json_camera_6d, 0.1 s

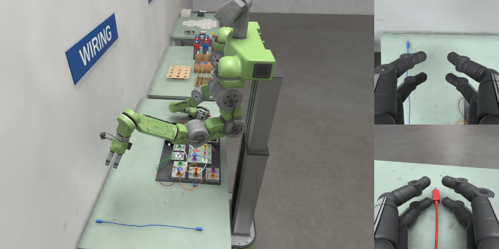R 150 -80 1969, 95 19 26, 10 59 -80, 15, tips 18 -16 147, 18 16 147, -18 16 146, -18 -16 146. L -334 164 1195, -41 72 57, 9 -59 81, 30, tips 18 23 147, 18 -23 147, -18 -23 147, -18 23 146. Base. Camera 1925, 0 -81 -59
{"right": {"position": [0.150, -0.080, 1.969], "rotation": [0.300, -0.789, -0.536, 0.102, 0.586, -0.804], "gripper": 0.015, "thumb": [0.018, -0.016, 0.147], "index": [0.018, 0.016, 0.147], "middle": [-0.018, 0.016, 0.146], "ring": [-0.018, -0.016, 0.146]}, "left": {"position": [-0.334, 0.164, 1.195], "rotation": [-0.910, -0.377, -0.173, 0.090, -0.586, 0.805], "gripper": 0.030, "thumb": [0.018, 0.023, 0.147], "index": [0.018, -0.023, 0.147], "middle": [-0.018, -0.023, 0.147], "ring": [-0.018, 0.023, 0.146]}, "base": [0.000, 0.000, 0.000]}

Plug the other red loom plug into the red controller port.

{"right": {"position": [0.149, -0.082, 1.967], "rotation": [0.299, -0.791, -0.534, 0.111, 0.584, -0.804], "gripper": 0.016, "thumb": [0.018, -0.016, 0.147], "index": [0.018, 0.016, 0.147], "middle": [-0.018, 0.016, 0.146], "ring": [-0.018, -0.016, 0.146]}, "left": {"position": [-0.335, 0.163, 1.196], "rotation": [-0.910, -0.377, -0.173, 0.090, -0.586, 0.805], "gripper": 0.030, "thumb": [0.018, 0.023, 0.147], "index": [0.018, -0.023, 0.147], "middle": [-0.018, -0.023, 0.147], "ring": [-0.018, 0.023, 0.146]}, "base": [0.000, 0.000, 0.000]}
